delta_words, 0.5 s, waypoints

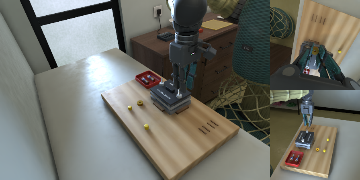R 123 342 473, 0 100 0, -85 0 -53, 20. Camera 504, -7 60 80, 99 11 0

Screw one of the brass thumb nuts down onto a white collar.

R left 7 down 21 away 20 tipaway 0 close 19
